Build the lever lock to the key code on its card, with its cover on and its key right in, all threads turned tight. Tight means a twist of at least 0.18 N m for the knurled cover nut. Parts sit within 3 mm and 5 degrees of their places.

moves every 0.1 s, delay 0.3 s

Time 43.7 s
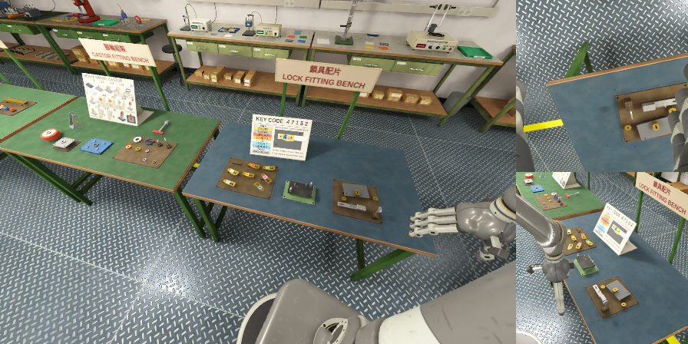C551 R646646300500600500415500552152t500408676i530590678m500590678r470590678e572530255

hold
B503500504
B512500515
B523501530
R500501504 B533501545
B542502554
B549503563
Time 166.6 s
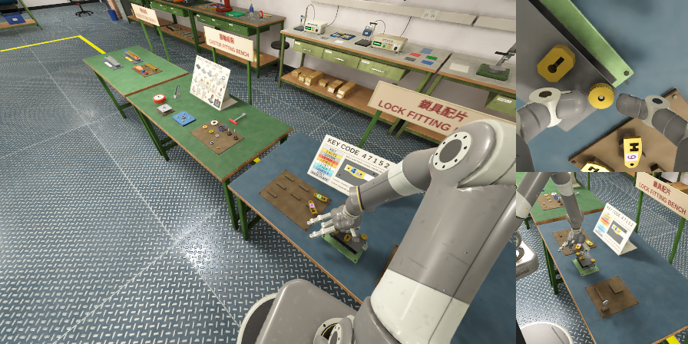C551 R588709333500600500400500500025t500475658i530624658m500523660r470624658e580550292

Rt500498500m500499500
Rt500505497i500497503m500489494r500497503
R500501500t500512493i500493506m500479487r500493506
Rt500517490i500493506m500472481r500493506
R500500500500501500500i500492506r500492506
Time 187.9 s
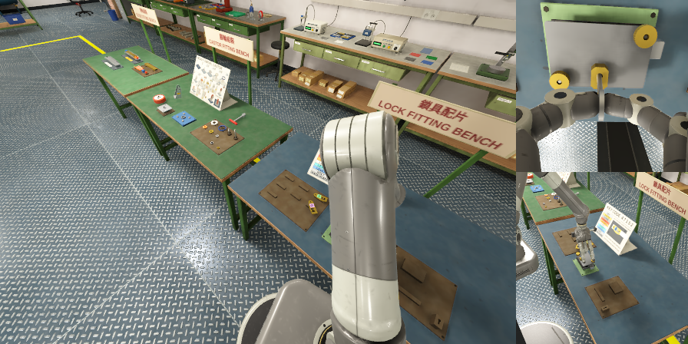C551 R600696326501600495571496430000t500487657i530602674m500509660r470595676e539553303

R500506500
R500512500499500500500
R500515500
R500515500
R500514499
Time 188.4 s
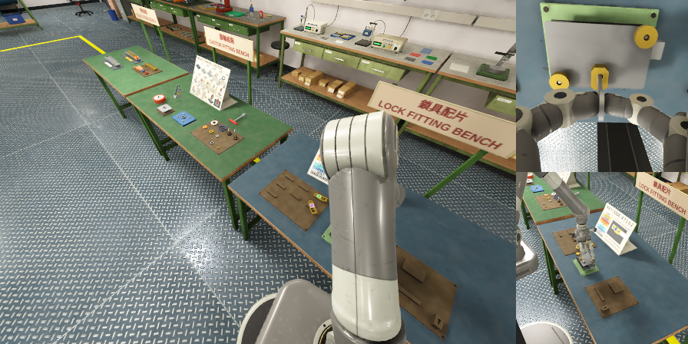C551 R601698326501600495571496430000t500487657i530602674m500509660r470595676e540555305

R500513499
R500507500
R500502500
hold
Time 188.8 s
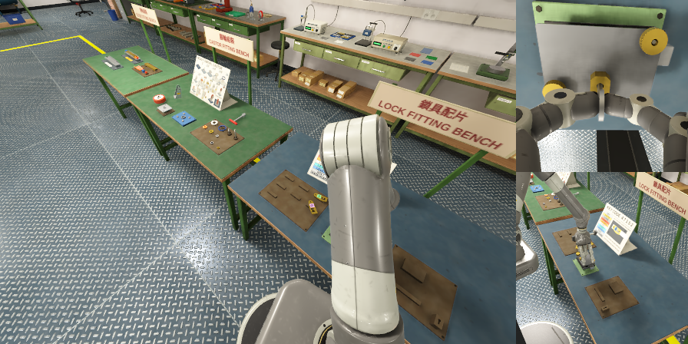C551 R601704326501600494571495430000t500487657i530602674m500509660r470595676e542559309

hold
R500501500t500510495i500505497m500483489
Rt500503498i500502499m500494496
R500501500t500499500i500501500m500501500
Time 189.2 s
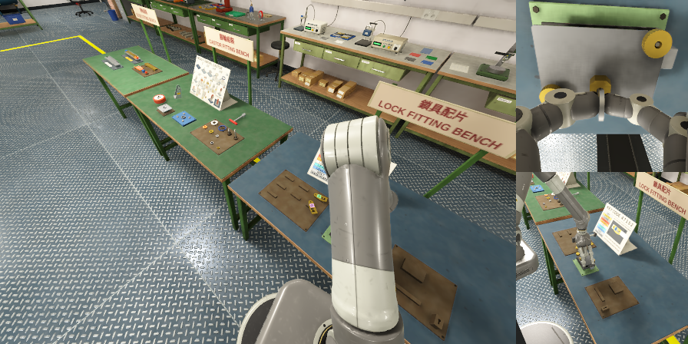C551 R600705326501600494571495430000t500487657i530602674m500509660r470595676e542559309

Rt500498500i500499500m500502500
Rt500496500m500503500
R500499500t500495500m500504500
R500493500t500493500i500512493m500507500r500514492
R500484500t500496500i500516489m500505500r500519489
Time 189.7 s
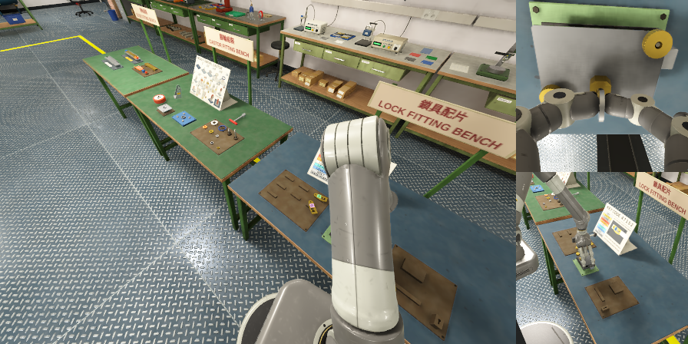C551 R600706326501600494571495430003t500485657i530601674m500511660r470595676e542559309

R501474501t500490500m500511500r500520488
R503467503t500483501i500506496m500518500r500517488e490486485
R505463505t500481508i500512490m500524512r500511491e490486484
R505463506t500480516m500522517r500507494
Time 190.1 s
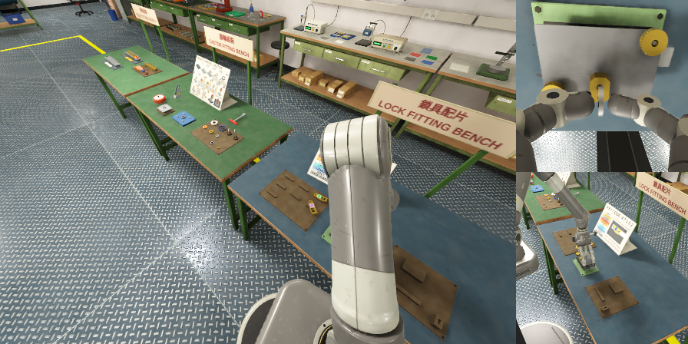C551 R600701326501600494572495430014t500480657i530612667m500517660r470609669e540555305

R505470504t500485515r500504496
R504480503m500505506
R502490502
R500497501i500501499
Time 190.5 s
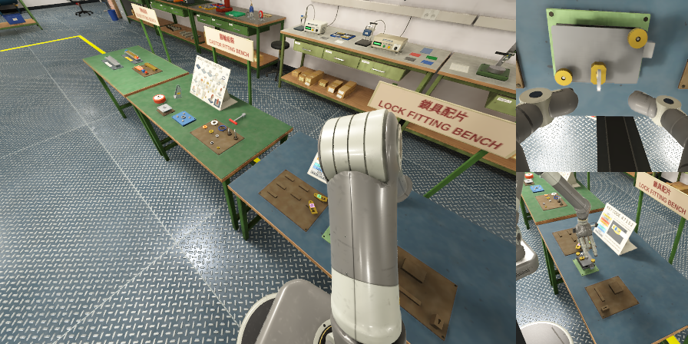C551 R603683328501600494571495430066t500456670i530623658m500545675r470623658e536549298

Rr500501500
hold
hold
hold
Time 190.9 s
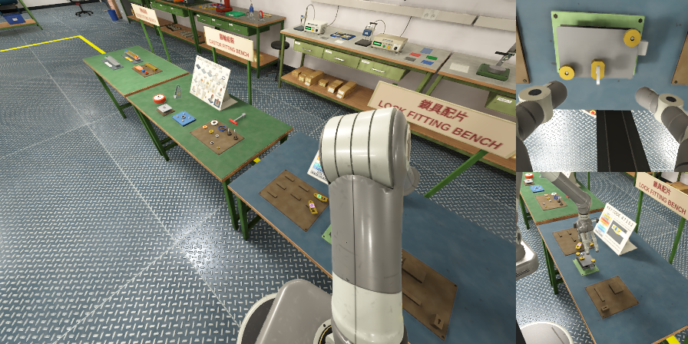C551 R603681329501600494571495430071t500452675i530624657m500546677r470625656e536548297

hold
hold
hold
hold
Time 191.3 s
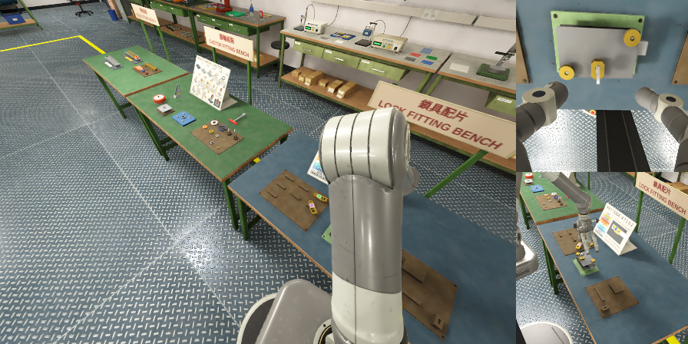C551 R603681329501600494571495430070t500453674i530625657m500546677r470625657e536548297

hold
hold
hold
hold
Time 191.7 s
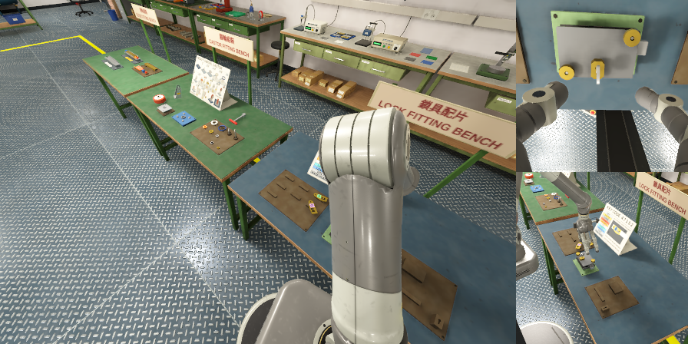C551 R603681329501600494571495430070t500453674i530625657m500546677r470625657e536548297

hold
hold
hold
hold
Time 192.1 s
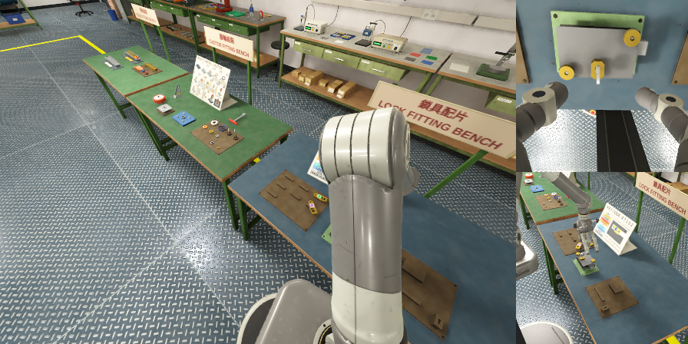C551 R603681329501600494571495430070t500453674i530625657m500546677r470625657e536548297

done
